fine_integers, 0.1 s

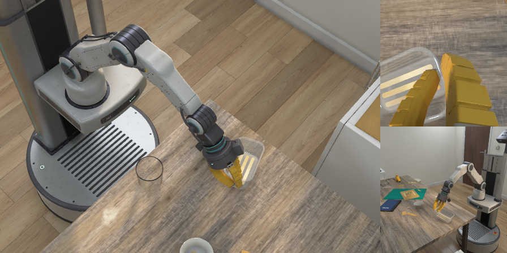R 677 41 60, 58 4 -81, 19 -98 9, 8. Camera 963 -541 1352, -34 41 -85, 74 67 4
67720,4115,5998,29433,3348,9526,816

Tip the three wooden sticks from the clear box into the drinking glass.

66805,3901,10463,29181,4424,9190,0
